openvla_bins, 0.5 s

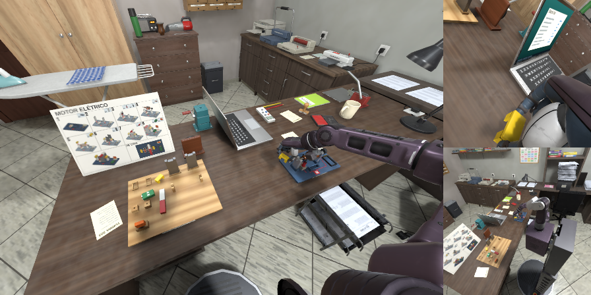R 255 39 639, 0 70 71, -66 -54 52, 19, tips 13 18 104, 12 61 105, 5 38 53, -8 35 47, -18 35 43. Base. Head -13 46. Camera 613, 0 -70 -72

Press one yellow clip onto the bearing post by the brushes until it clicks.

185 116 140 129 169 171 11 127 128 127 128 128 128 128 128 128 127 129 128 128 128 128 128 128 128 128 128
